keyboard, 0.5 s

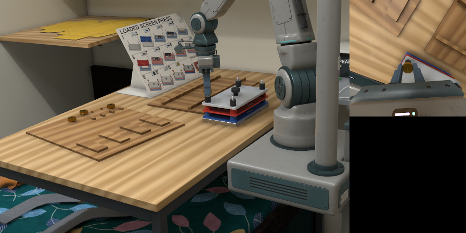R 72 512 1725, 0 100 -1, 6 1 100, 27. Base. Camera 1461, -2 33 94, 100 7 0

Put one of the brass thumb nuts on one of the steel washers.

> e57 x27
